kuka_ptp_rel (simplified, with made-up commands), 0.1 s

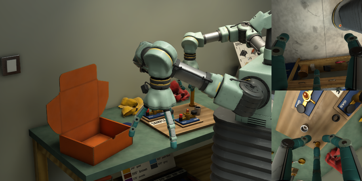R joints 112 50 -117 95 -105 95 -147, 515 -319 156, -1 0 -100, 94 -35 -1, 33, tips 0 -24 147, 21 12 146, -21 12 146. L joints 113 20 62 105 18 128 91, 183 581 335, 0 0 -100, 0 -100 0, 142, tips 0 82 147, 71 -41 147, -71 -41 147. Torso joints 393. Base. Camera -419 1669 913, 50 -80 -33, -85 -53 0

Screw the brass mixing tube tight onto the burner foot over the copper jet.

R: PTP_REL {A1 -0.02, A2 0.81, A3 -0.69, A4 -3.52, A5 0.10, A6 0.47, A7 -2.98}
R: GRIP(33.2)
